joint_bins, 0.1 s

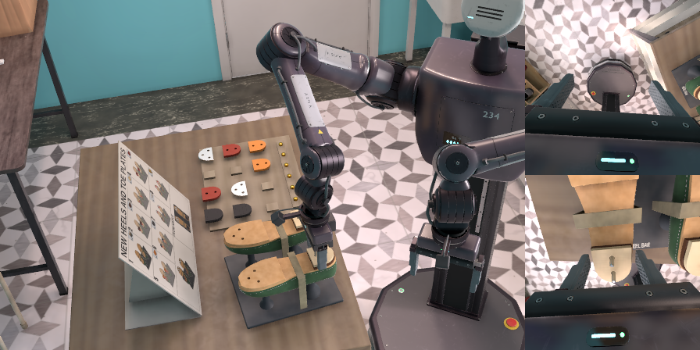R joints -40 134 29 117 -57 20 18, 433 -278 967, 0 0 -100, -75 -66 0, 66. L joints 130 9 -118 83 -75 42 160, 511 34 1109, 0 0 -100, 0 -100 0, 110. Torso joints 730. Base. Camera 1447 171 2241, -64 -36 -67, -43 90 -8

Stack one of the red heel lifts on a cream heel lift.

131 128 128 128 126 131 128 153 128 128 128 128 128 128 128 255 128 128 128 128
